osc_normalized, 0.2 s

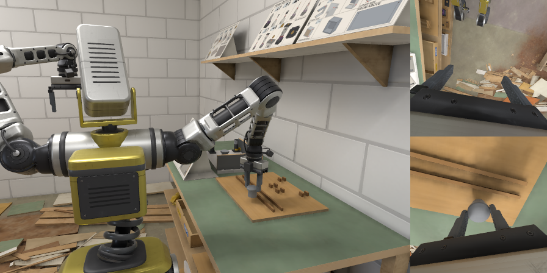R 192 -541 921, 0 -1 -100, -90 -44 1, 49. L 374 153 1246, 0 0 -100, 0 100 0, 110. Base. Camera -750 -50 1371, 93 -28 -22, -28 -96 1

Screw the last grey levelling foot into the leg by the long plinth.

[0.001, -0.003, 0.292, 0.000, 0.000, 0.000, 0.21, 0.000, 0.000, 0.000, 0.000, 0.000, 0.000, -1.00, 0.000, 0.000, 0.000]
